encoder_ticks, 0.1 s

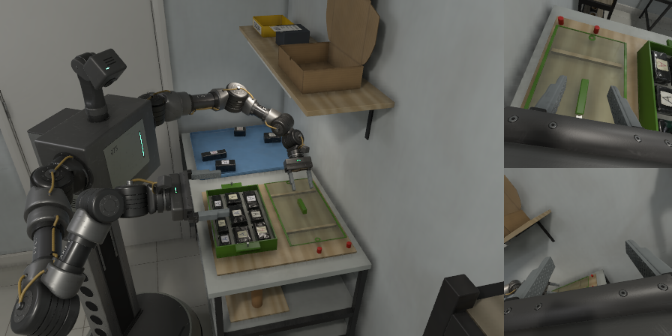R joints 72 55 -33 141 -60 -35 -42, 536 -200 1331, 84 53 -7, 50 -82 -27, 110. L joints 79 59 -103 69 -27 37 -124, 631 416 948, 39 -66 -64, -86 -51 0, 63. Torso joints 795. Base. Camera 860 -924 1919, -26 79 -55, 95 31 0
2863,2672,1673,3650,1366,1655,1568,110,2946,2719,874,2836,1740,2466,643,63,795,0,0,2048

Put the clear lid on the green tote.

2863,2673,1673,3651,1366,1655,1568,110,2902,2699,876,2802,1773,2473,633,44,795,0,0,2048
